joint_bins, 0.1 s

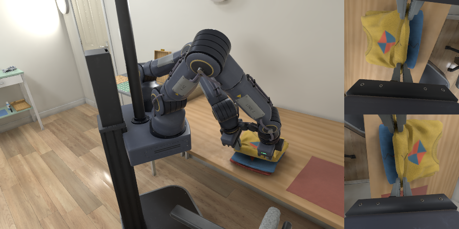R joints 81 33 42 113 -23 24 -156, 375 -418 869, 36 24 -90, 75 50 43, 7. L joints -60 88 26 58 -64 76 44, 305 -313 869, 41 16 -90, -75 -50 -43, 6. Torso joints 548. Base. Camera -177 -976 1423, 27 86 -44, 94 -34 -8

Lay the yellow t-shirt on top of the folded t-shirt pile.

135 132 133 128 123 128 128 16 126 130 128 126 128 128 129 14 128 128 128 128
